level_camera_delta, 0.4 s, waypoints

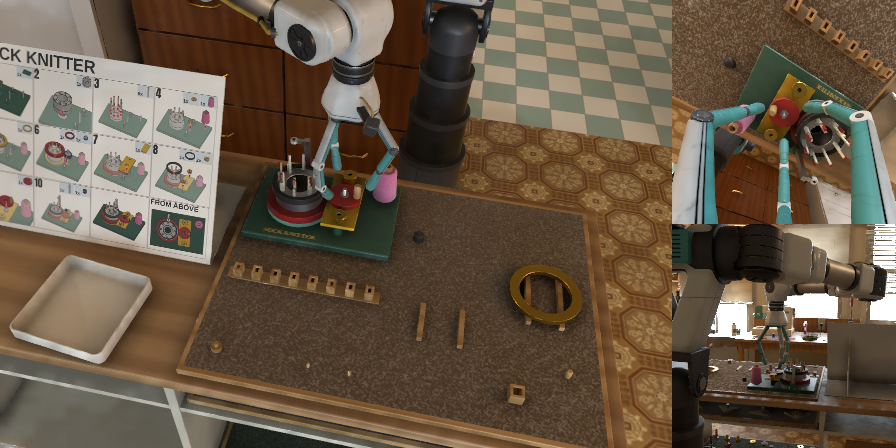R 43 682 750, 0 100 0, -98 0 19, 68, tips 0 -40 199, 35 20 199, -35 20 199. Base. Camera 1583, 3 72 69, 100 -4 0

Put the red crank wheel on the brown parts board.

R500530500500500500501t500500500i500500500m500500500 B500500500
